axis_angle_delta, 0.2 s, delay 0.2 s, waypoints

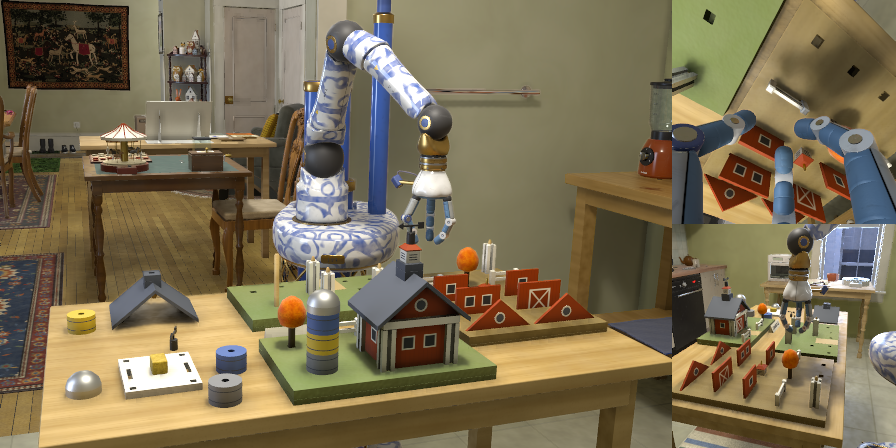R 412 258 124, 1 0 -100, -43 90 0, 35, tips 0 -37 147, 17 10 146, -16 9 147. Base. Camera 2021 96 488, -98 -3 -21, -3 100 2

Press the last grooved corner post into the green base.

position: -3.9 4.1 0.2; rotation: 0.14 -0.04 0.99 2.6; gripper: 3.5; thumb: 0.0 -0.1 -0.1; index: 0.0 0.0 0.0; middle: 0.0 0.0 0.0
